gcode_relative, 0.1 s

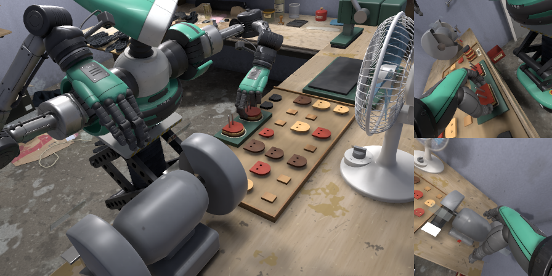R 421 -347 290, -1 0 -100, 100 0 -1, 96, tips 15 -12 123, 21 106 124, 4 106 125, -13 107 122, -28 104 102. L 365 157 53, -1 -2 -100, 0 100 -2, 50, tips 15 -14 124, 24 -78 125, 6 -79 126, -10 -43 56, -22 -42 51. Base. Camera 919 -663 637, -56 61 -57, 78 62 -11

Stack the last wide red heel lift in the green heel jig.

T2 G91 G1 X0.0 Y0.0 Z0.0 A0.0 B0.0 C0.0 S50.0
T2 M100 (thumb) -1.0 1.2 0.0
T2 M100 (index) 0.0 -1.0 -1.1
T2 M100 (middle) 0.0 -2.0 0.0
